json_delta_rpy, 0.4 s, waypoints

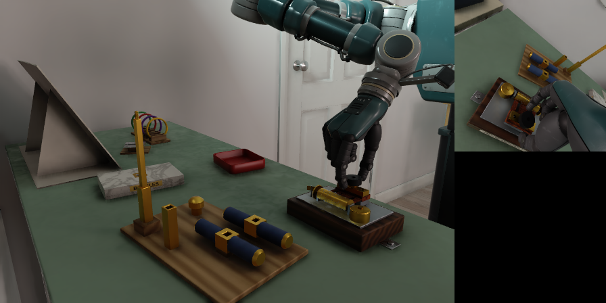R 401 4 916, -1 0 -100, 100 -8 -1, 22, tips 12 21 124, 19 73 125, 6 44 67, -10 41 59, -22 40 54. Base. Camera 905 354 1143, -55 -79 -29, -82 58 -2

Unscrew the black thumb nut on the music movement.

{"arm": {"position": {"x": -3.3, "y": 2.3, "z": 0.0}, "rotation": {"roll": -0.4, "pitch": -0.6, "yaw": -53.7}, "grip": 0.24, "thumb": {"thumb_x": 1.8, "thumb_y": -0.8, "thumb_z": 0.9}, "index": {"index_x": -3.1, "index_y": 0.8, "index_z": 0.3}, "middle": {"middle_x": 0.0, "middle_y": 0.0, "middle_z": 6.0}, "ring": {"ring_x": 0.0, "ring_y": -1.4, "ring_z": 4.2}, "little": {"little_x": 0.5, "little_y": -0.7, "little_z": 4.4}}, "base": {"forward": -0.8, "left": -0.7, "turn_left": 0.0}}
